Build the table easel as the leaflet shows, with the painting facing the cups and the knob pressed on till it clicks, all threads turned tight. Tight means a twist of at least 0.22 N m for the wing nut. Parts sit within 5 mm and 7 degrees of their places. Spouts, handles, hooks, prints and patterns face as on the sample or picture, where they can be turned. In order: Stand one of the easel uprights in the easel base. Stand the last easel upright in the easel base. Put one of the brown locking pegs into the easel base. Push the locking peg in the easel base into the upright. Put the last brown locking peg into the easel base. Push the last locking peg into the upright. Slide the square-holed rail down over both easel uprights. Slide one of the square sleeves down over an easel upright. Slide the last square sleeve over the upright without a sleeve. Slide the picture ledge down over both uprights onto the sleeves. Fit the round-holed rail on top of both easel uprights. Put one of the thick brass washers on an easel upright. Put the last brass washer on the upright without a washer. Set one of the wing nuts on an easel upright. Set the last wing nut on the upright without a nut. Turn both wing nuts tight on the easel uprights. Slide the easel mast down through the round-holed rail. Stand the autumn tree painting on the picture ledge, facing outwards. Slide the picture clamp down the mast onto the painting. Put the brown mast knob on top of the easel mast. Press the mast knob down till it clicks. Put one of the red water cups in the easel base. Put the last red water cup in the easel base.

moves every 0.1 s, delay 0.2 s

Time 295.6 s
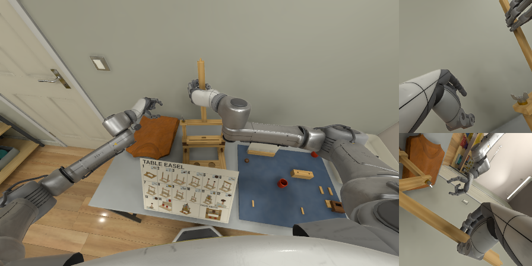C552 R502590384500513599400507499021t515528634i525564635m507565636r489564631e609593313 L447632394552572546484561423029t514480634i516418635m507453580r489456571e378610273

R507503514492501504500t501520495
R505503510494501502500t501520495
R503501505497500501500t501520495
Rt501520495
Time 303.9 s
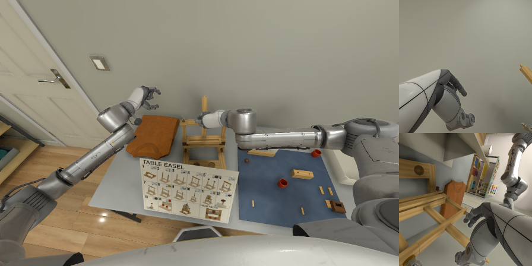C552 R514625375499552586408532480064t513514634i525596635m507591635r489544572e619575313 L450608388541566563484573434029t514480634i516418635m507453580r489456571e378614268

R534504497479496478500t501508500i500490500m500489500 L503487479510496507500
R536505498478495479500t500501500i500489500m500495500 L501497491506498504500
R538506498478495481500t500501500i500490500m500496500 L501500497
R540505498477495482500t500501500i500496500
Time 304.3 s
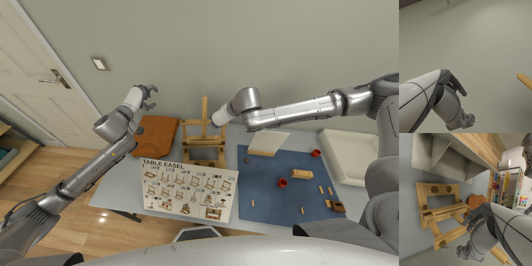C552 R529629373513571569423551462041t514523634i525583635m507578635r489544572e617548321 L451601380530560574480580444029t514480634i516418635m507453580r489456571e381620262

R542506498476495483500t500499500m500500501
R543507498475494484500t500504500i500499500m500498500r500500499
R544508499475492486500t500500501i500499500m500499500
R545508501474490489500t500503500m500498499 L500499499
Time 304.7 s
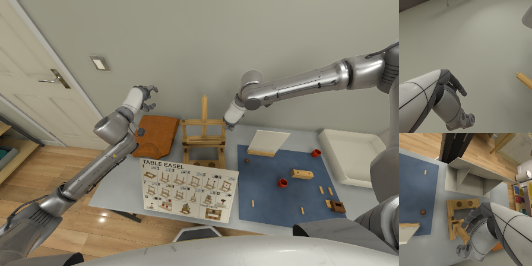C552 R546632372526584548438552442039t514523634i525579635m507577636r489544572e613536323 L451601379530559574479580444029t514480634i516418635m507453580r489456571e381620261

R545510501474489490500t500501500i500499500m500501500
R544511501475487492500t500501500
R543512501476485493500
R539513501477484494500e473525516
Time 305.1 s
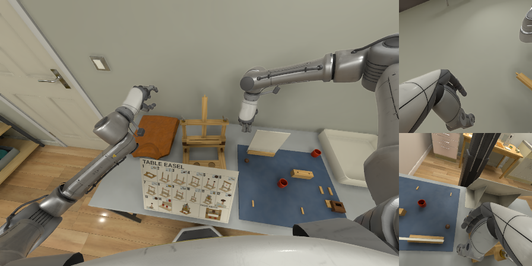C552 R567636371534592517458531415035t514525634i525577635m507576635r489544571e606539328 L451601379530560574479580444029t514480634i516418635m507453580r489456571e381620261

R534513502479484495500
R525512502483486495500
R514510500488490495500
R505507499493494496500
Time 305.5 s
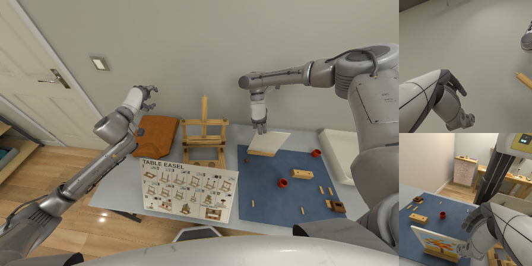C552 R581641371538593499478508403036t514525634i525577635m507577635r489544571e599546332 L451601379530560574479580444029t514480634i516418635m507453580r489456571e381620261

hold
hold
hold
hold
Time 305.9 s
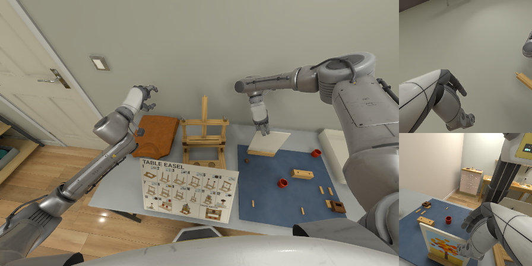C552 R584643371542591493485500401036t514525634i525577635m507577635r489544571e593552334 L451601379530559574479580444029t514480634i516418635m507453580r489456571e381620261

hold
hold
L501500499
hold
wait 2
